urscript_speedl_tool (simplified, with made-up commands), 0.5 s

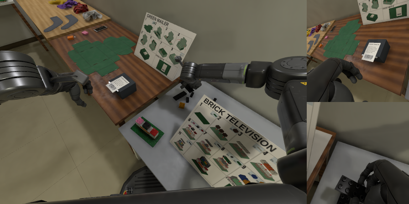R 203 551 514, -19 97 17, 87 8 49, 15, tips 17 24 107, 18 66 108, 7 43 66, -10 41 59, -21 40 53. L -244 353 276, 0 100 0, 7 0 -100, 44, tips 15 -17 124, 24 -76 125, 6 -76 125, -10 -40 66, -22 -40 59. Base. Camera 634, 0 81 58, 100 0 0

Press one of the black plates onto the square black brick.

right: speedl(in_tool([-0.073, -0.277, -0.034, 0.07, 0.00, -0.31]), a=5)
right: rq_move(254)
right: set_thumb([0.000, 0.004, -0.002])
right: set_index([-0.001, -0.004, -0.003])
right: set_middle([0.000, 0.004, -0.005])
right: set_ring([-0.002, 0.002, -0.004])
right: set_little([-0.001, 0.002, -0.005])
left: speedl(in_tool([-0.001, -0.001, -0.001, 0.00, 0.00, -0.01]), a=5)
left: rq_move(137)
left: set_thumb([0.000, 0.000, 0.000])
left: set_index([0.000, 0.000, 0.000])
left: set_middle([0.000, 0.000, 0.000])
left: set_ring([0.000, 0.000, 0.000])
left: set_little([0.000, 0.000, 0.000])
set_base([0.000, 0.000, 0.000])
